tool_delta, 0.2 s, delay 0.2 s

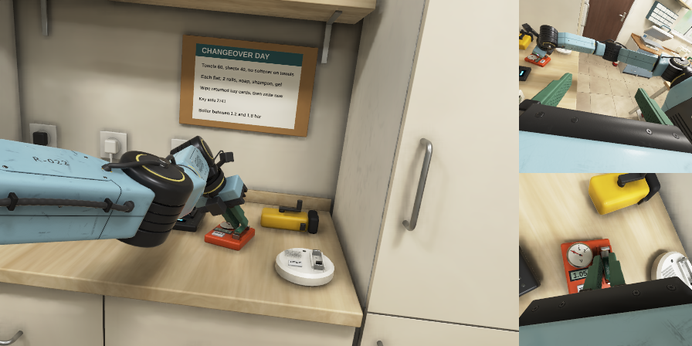R -13 343 816, 51 79 36, 86 -41 -31, 13. L -482 47 611, 89 31 -33, -29 -17 -94, 110. Camera 390, 3 26 97, 100 -10 0

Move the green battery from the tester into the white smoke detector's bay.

R499507502538500522487 L500500500
